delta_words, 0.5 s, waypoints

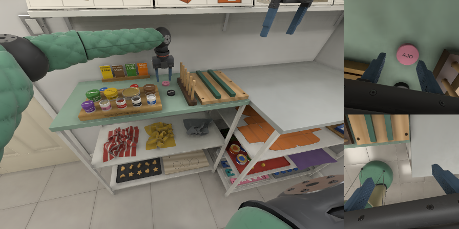R 355 89 515, 0 100 0, 94 0 34, 110. L -49 355 704, 0 100 -1, 98 0 20, 60. Base. Camera 397, 0 67 74, 100 0 0

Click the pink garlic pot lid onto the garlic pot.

R left 1 L right 9 down 5 away 8 tipaway 0 B500500500
